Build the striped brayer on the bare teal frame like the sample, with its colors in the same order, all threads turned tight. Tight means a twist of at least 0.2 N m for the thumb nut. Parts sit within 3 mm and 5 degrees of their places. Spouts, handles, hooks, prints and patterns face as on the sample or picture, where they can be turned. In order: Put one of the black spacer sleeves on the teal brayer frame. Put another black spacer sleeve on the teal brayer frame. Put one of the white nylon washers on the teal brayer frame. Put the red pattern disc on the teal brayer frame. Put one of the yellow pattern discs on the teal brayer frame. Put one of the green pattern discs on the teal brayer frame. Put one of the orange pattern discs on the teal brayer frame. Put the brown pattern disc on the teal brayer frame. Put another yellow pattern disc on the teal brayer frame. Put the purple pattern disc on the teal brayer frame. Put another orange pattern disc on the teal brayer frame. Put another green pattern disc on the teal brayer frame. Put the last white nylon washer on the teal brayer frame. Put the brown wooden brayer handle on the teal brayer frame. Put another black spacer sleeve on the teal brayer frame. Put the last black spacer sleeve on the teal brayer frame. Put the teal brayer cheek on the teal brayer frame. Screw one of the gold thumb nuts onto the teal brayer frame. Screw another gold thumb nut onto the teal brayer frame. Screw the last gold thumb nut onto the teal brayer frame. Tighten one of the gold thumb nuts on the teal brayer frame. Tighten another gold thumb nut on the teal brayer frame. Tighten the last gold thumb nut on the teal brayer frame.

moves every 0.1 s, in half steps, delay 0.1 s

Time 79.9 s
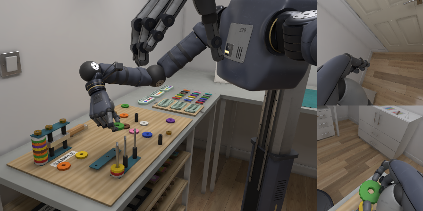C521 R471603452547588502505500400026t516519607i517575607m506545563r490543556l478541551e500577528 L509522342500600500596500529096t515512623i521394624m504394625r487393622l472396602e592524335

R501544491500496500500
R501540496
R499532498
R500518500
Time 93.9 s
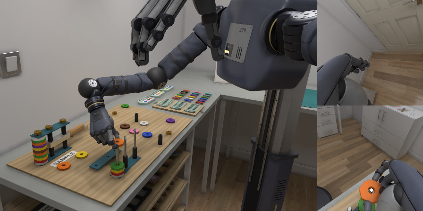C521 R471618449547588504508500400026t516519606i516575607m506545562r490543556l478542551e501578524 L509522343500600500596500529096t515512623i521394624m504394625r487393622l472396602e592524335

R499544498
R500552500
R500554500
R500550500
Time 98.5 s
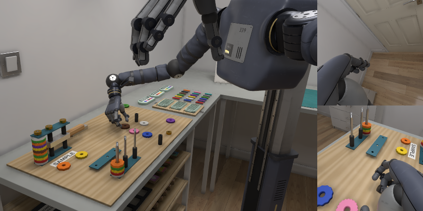C521 R467636531545588485468499405036t515512611i515582613m506544574r490540566l478539559e525578573 L509522343500600500596500529096t515512623i521394624m504394625r487393622l472396602e592524335

R495526572501510502500
R496520556501508502500
R499514539
R499508522502502499500
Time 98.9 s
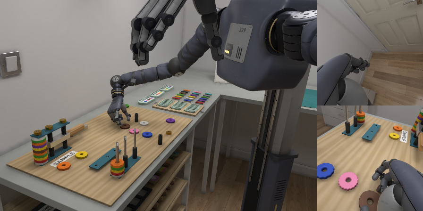C521 R466641544543588482462499407036t515512611i515582613m506544574r490540566l478539559e526576576 L509522343500600500596500529096t515512623i521394624m504394625r487393622l472396602e592524335

R499504509
hold
R500500500500500500500
hold
R500506500t500500501
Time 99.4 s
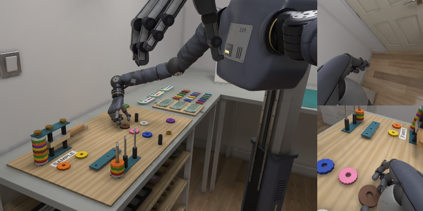C521 R466642547543588482461500408036t515512611i515582613m506544574r490540566l478539559e525576576 L509522343500600500596500529096t515512623i521394624m504394625r487393622l472396602e592524335

R502518499
R501526497
R499526498
R498518501
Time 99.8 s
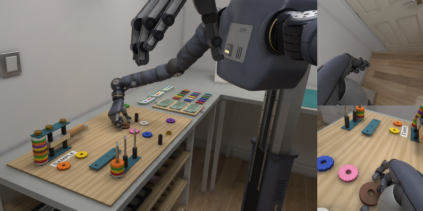C521 R466646547543588482461500408036t515512612i515582613m506544574r490540566l478539559e525577574 L509522343500600500596500529096t515512623i521394624m504394625r487393622l472396602e592524335

R500508500
Rt499500500
hold
hold
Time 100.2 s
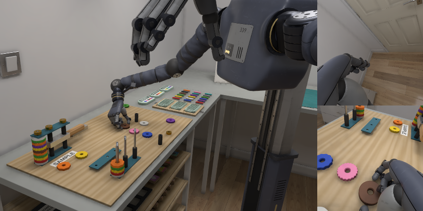C521 R466647547543588482461500408037t516511612i515582613m506544574r490540566l478539559e524577573 L509522343500600500596500529096t515512623i521394624m504394625r487393622l472396602e592524335

Rt500505495i501495495
hold
Rt500505496i501496496
Rt500504498i500497499
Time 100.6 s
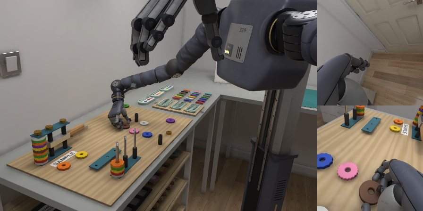C521 R466647547543588482461500408030t516516608i516577608m506544574r490540566l478539559e524577573 L509522343500600500596500529096t515512623i521394624m504394625r487393622l472396602e592524335

Rt500505499i500495500
Rt500501499i500498499
Rt501504499i501496498m500500498r500500498l500500499
Rt501507499i501493497m500500497r500500497l501500497
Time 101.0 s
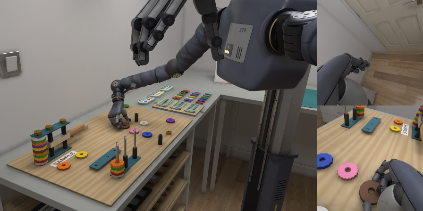C521 R466647547543588482461500408027t516518606i516576608m506544574r490540566l478539559e524577573 L509522343500600500596500529096t515512623i521394624m504394625r487393622l472396602e592524335

Rt500508499i501492498m500500497r500500497
Ri501492498m500500497r500500497l501501497
R500490500t500508498i501492498m500500497r500500497
R500474500t501508498m500500497r500500497l500501498
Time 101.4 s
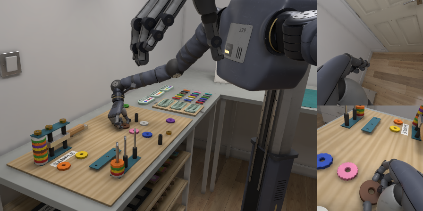C521 R466647547543588482461500408026t516519607i516575607m506544570r490540562l479539556e524577573 L509522343500600500596500529096t515512623i521394624m504394625r487393622l472396602e592524335

R501460496m500500497r500500497l500500498
R502448487500498500500e513484525
R503444465500496500500m500500497r500501497l500501498e509486520
R503446442499494498500
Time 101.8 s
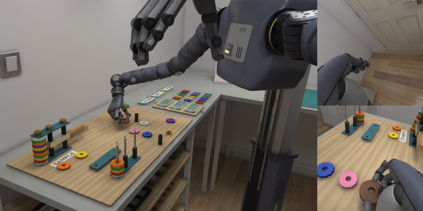C521 R466638545543589483462500408026t516519607i516575607m506544567r490540559l479540553e526575577 L509522343500600500596500529096t515512623i521394624m504394625r487393622l472396602e592524335

R506454420499492498500m500500497l500501498
R507462404500490500500
R506468396498488501500m500501498r499501499l500501499
R505470394498488501500
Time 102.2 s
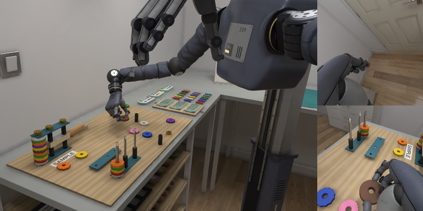C521 R467629527544588486468501405026t516519607i516575607m506544563r490541557l478541551e526575576 L509522343500600500596500529096t515512623i521394624m504394625r487393622l472396602e592524335

R507470394500488500500
R507468394500488500500
R505468394500488500500
R505468394498488501500
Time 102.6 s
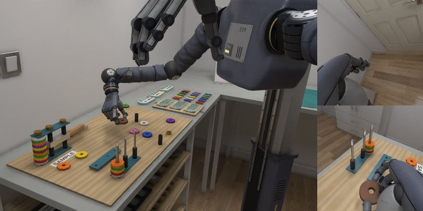C521 R468622505546588490477500403026t516519607i516575607m506545562r490542556l478542551e521579568 L509522343500600500596500529096t515512623i521394624m504394625r487393622l472396602e592524335

R507470394498490501500
R507470394500490500500
R507468394500488500500
R506468396500488500500
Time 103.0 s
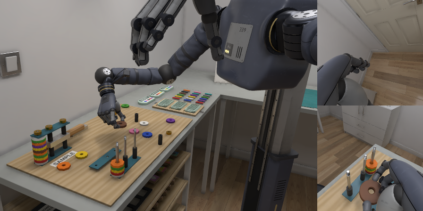C521 R469616482546588493485500401026t516519607i516575607m506545562r490542556l478542551e513581556 L509522343500600500596500529096t515512623i521394624m504394625r487393622l472396602e592524335

R506470396500488500500
R506470396500490500500
R507474406498490501500
R507484423498492501500
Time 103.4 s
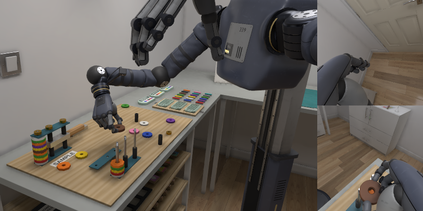C521 R470610460547588498494501400026t516519607i516575607m506545562r490542556l478542551e505580539 L509522343500600500596500529096t515512623i521394624m504394625r487393622l472396602e592524335

R504498446500494500500
R501514466500496500500
R500524483
R502528493
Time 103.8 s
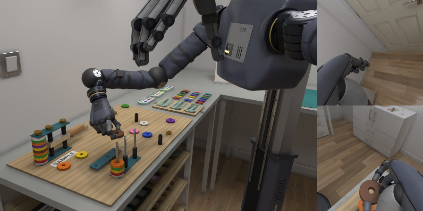C521 R471610449547588500498500400026t516519607i516575607m506545562r490542556l478542551e502578528 L509522343500600500596500529096t515512623i521394624m504394625r487393622l472396602e592524335

R500522500
hold
hold
hold
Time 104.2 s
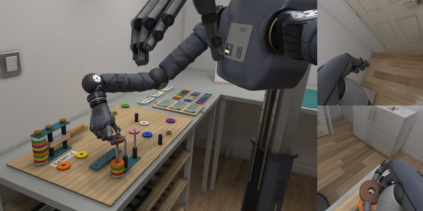C521 R471614449547588499498500400026t516519607i516575607m506545562r490542556l478542551e503579527 L509522343500600500596500529096t515512623i521394624m504394625r487393622l472396602e592524335

R501500502
R503502501
R503506501
R500510500
R500512500
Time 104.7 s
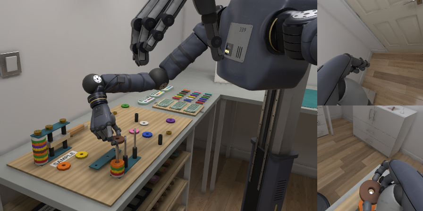C521 R471615449547588499498500400026t516519607i516575607m506545562r490542556l478542551e503580527 L509522343500600500596500529096t515512623i521394624m504394625r487393622l472396602e592524335

R500512500
R500520500
R500530500
R500542500
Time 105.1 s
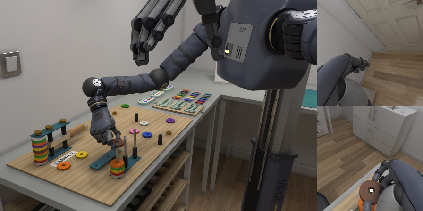C521 R471618449547588499498500400026t516519607i516575607m506545562r490542556l478542551e504580527 L509522343500600500596500529096t515512623i521394624m504394625r487393622l472396602e592524335

R500552500
R501556502
R501554502
R500542500
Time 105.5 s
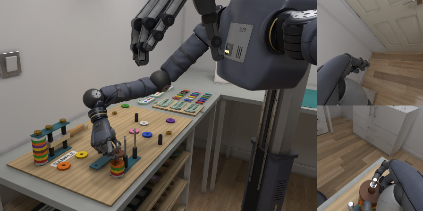C521 R471629449547588499498500400026t517519607i516575607m506545562r490542556l478542551e505582525 L509522343500600500596500529096t515512623i521394624m504394625r487393622l472396602e592524335

R500528500
R500512500
hold
hold
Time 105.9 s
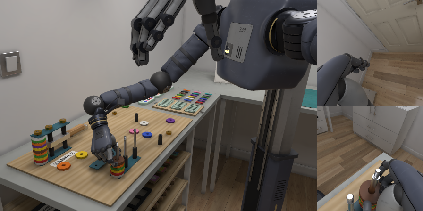C521 R471635449547588499498500400026t517519607i516575607m506545562r490542556l478542551e506582523 L509522343500600500596500529096t515512623i521394624m504394625r487393622l472396602e592524335

Rt500506499i501494499r500501499
Rt500502500i500498500r500501500
Rt500499500i500501500r500499500
Rt499498500i500502499r500499500
Rt500497502i500503501
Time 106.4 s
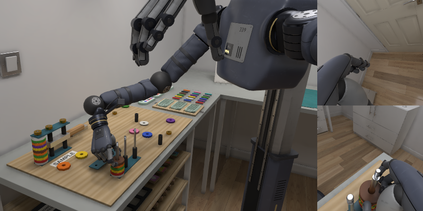C521 R471634449547588499498500400027t516518607i516576608m506545562r490542556l478542551e506582523 L509522343500600500596500529096t515512623i521394624m504394625r487393622l472396602e592524335

Rt499496504i499503504
Rt499495504i499504505m500499505r500499502l500498504
Rm500499506r500499506l500499503
Rm500500506r500499505l501498506
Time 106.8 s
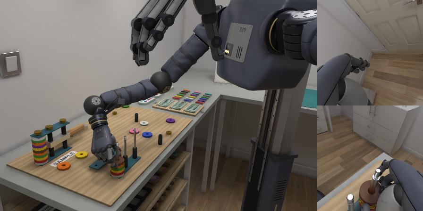C521 R471634449547588499498500400034t515514610i515581611m506545564r490541557l478541552e506582523 L509522343500600500596500529096t515512623i521394624m504394625r487393622l472396602e592524335

Rm500500506l501500503
R500498500m500500505r500500502l500500503
R500486500m500499504r500500502l500500502
R497470503500502500500r500500502
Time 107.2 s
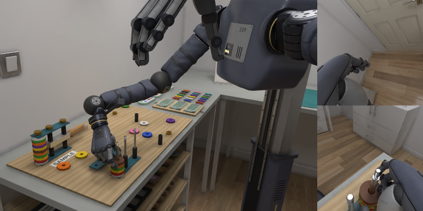C521 R471634449547588499498500400036t515512611i515582612m506544572r490540562l478540557e506582523 L509522343500600500596500529096t515512623i521394624m504394625r487393622l472396602e592524335

R492466507500508500500m500500501r500500502
R485472512500516500500r500500502l501500501
R477488519500526500500r500500502
R469502526499534498500l500499501
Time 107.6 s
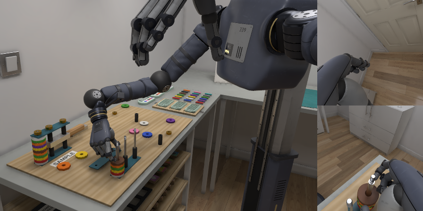C521 R470628450547588497492500400036t515512611i515582612m506543574r490540565l478540559e506582527 L509522343500600500596500529096t515512623i521394624m504394625r487393622l472396602e592524335

R463510528497536499500
R461510528500538500500
R463510528500540500500
R466510529500540500500
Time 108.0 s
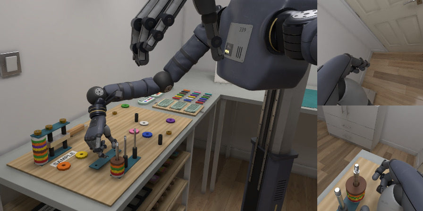C521 R462629455545588484467500406036t515512611i515582612m506544574r490540566l478539560e509584533 L509522343500600500596500529096t515512623i521394624m504394625r487393622l472396602e592524335

R464510530501538502500
R463510528501538502500
R465512527500538500500
R465510527500538500500
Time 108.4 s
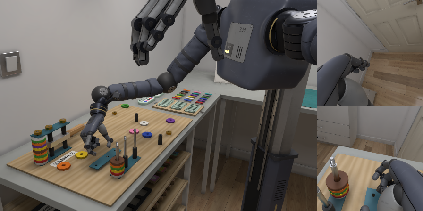C521 R454632461538588473441500419036t515512611i515582612m506544574r490540566l478539560e514587539 L509522343500600500596500529096t515512623i521394624m504394625r487393622l472396602e592524335

R463510528500540500500
R463510528500540500500
R465510527500538500500
R465510527500538500500
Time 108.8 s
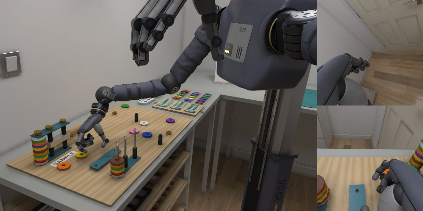C521 R446634467529588463421500439036t515512611i515582612m506544574r490540566l478539560e518589542 L509522343500600500596500529096t515512623i521394624m504394625r487393622l472396602e592524335

R465510527501538502500
R467510526501538502500
R467510526500538500500
R468510524500536500500
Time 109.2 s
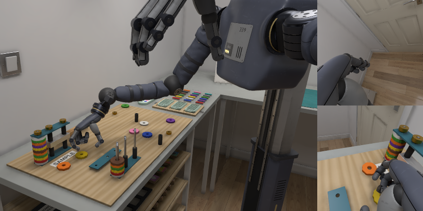C521 R438636472517588456407500464036t515512611i515582612m506544574r490540566l478539560e522591542 L509522343500600500596500529096t515512623i521394624m504394625r487393622l472396602e592524335

R475514519500530500500
R479516514500522500500
R488520508501514502500
R495520504
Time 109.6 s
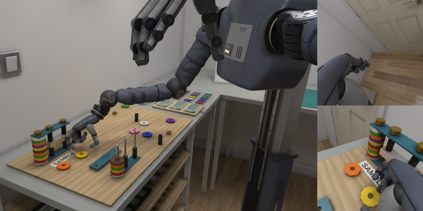C521 R432639477507588453401500485036t515512611i515582612m506544574r490540566l478539560e524593540 L509522343500600500596500529096t515512623i521394624m504394625r487393622l472396602e592524335

R500516500
hold
R500500500
hold
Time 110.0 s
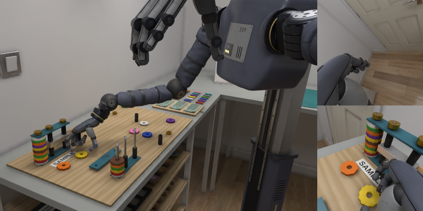C521 R431642477505588453401500488036t515512611i515582612m506544574r490540566l478539560e524593538 L509522343500600500596500529096t515512623i521394624m504394625r487393622l472396602e592524335

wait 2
R500512500t500500501i500500501
R500524500
R502528499
R500524500
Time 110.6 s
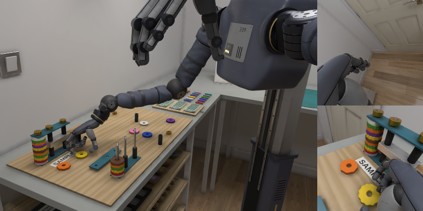C521 R431644477505588453401500488036t515512612i515582613m506544574r490540566l478539560e524593538 L509522343500600500596500529096t515512623i521394624m504394625r487393622l472396602e592524335

R500514500
hold
hold
hold
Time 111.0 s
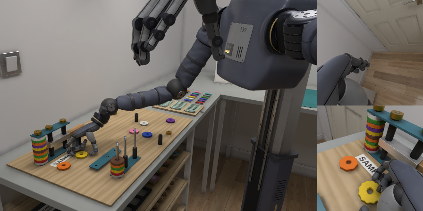C521 R431647477505588453401499488037t516511612i515582613m506544574r490540566l478539560e524593537 L509522343500600500596500529096t515512623i521394624m504394625r487393622l472396602e592524335

Rt501506495i501495494
hold
Ri501496496
R499500498t500504498i500496499
Rt500506499i500495500
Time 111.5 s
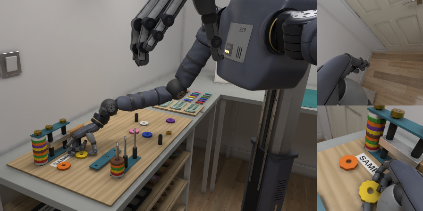C521 R431647477506588453401500488029t516517607i516577608m506544574r490540566l478539560e524593537 L509522343500600500596500529096t515512623i521394624m504394625r487393622l472396602e592524335

Rt500501500i500499500
Rt500503499i500497499m500500499r500500499l501500499
Rt500506498i501494497m500500497r500500497l501500497
Rt500508498i501492497
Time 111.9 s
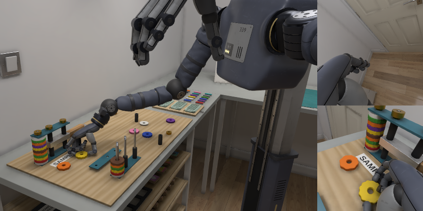C521 R431647477505588453401500488027t516518607i516576608m506544574r490540566l478539559e524593537 L509522343500600500596500529096t515512623i521394624m504394625r487393622l472396602e592524335

Rm500500497r500500497l501500497
Rt501508498i501492498m500500497r500500497l501501497
Rm500500497
R502492499m500500497r500500497l500500498
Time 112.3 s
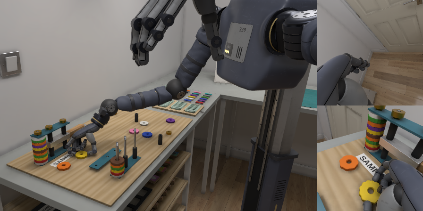C521 R431647477505588453401500488025t516519606i516575607m506544570r490540562l479539556e524593537 L509522343500600500596500529096t515512623i521394624m504394625r487393622l472396602e592524335

R502478499m500500497l500500498
R508466497500494500500m500500497r500501497l500500498
R514464491499484498500
R522464484499474498500m500500497l500501499
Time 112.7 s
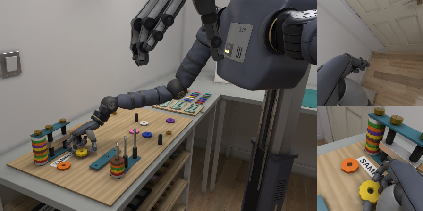C521 R432643476506588453401499486025t517519607i516575607m506544566r490540559l479540553e524593538 L509522343500600500596500529096t515512623i521394624m504394625r487393622l472396602e592524335

R529462479500468500500
R534462475500464500500m500501498r500501499l500501499
R536464475500462500500
R536464475500460500500
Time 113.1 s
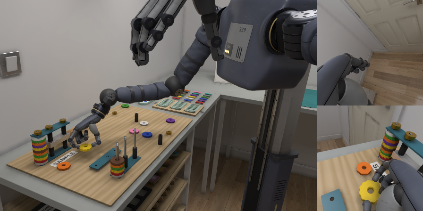C521 R438636472516588456406500465025t517519607i516575607m506544563r490541557l478541552e522591543 L509522343500600500596500529096t515512623i521394624m504394625r487393622l472396602e592524335

R535462473500460500500r499501499l500501499
R533462474499462498500
R535462473499462498500
R535462473500462500500
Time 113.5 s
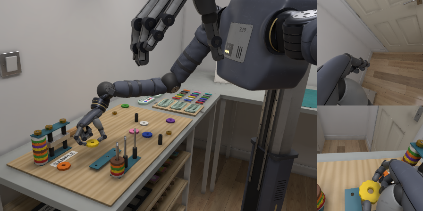C521 R446628467528588463420500440026t517519607i516575607m506545563r490542556l478542551e517588544 L509522343500600500596500529096t515512623i521394624m504394625r487393622l472396602e592524335

R535462473500460500500
R536462475499460498500
R535464473499462498500
R535464473500462500500
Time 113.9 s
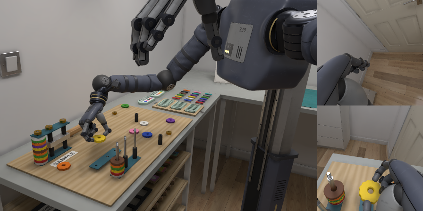C521 R454620461538588472441500420026t517519607i516575607m506545563r490542556l478542551e512585542 L509522343500600500596500529096t515512623i521394624m504394625r487393622l472396602e592524335

R537462472500462500500
R537462472500462500500
R537462472500462500500
R535464473499462498500
